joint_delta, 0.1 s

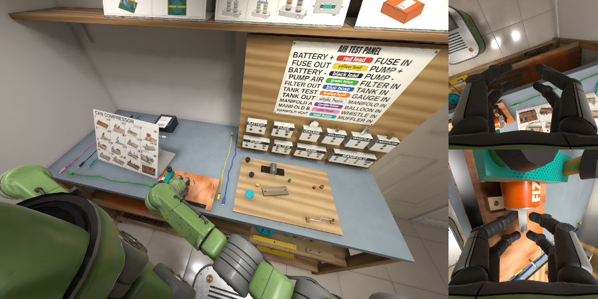R joints -67 16 47 29 122 87 -135, 436 301 54, 60 8 -79, 80 -2 60, 20, tips 19 -19 147, 18 17 147, -18 13 146, -18 -13 146. L joints 73 -25 84 61 60 -148 -121, 202 587 148, 4 11 -99, 32 94 12, 37, tips 18 27 146, 18 -27 147, -18 -26 146, -18 26 146. Torso joints 762. Base. Camera 108 21 747, 65 15 -74, 23 -97 0

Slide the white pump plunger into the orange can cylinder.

R541505522496607520430501i500502500m500504501r500495501 L500500500500500500500501t500500500i500499500m500500500r500500500 B500500500
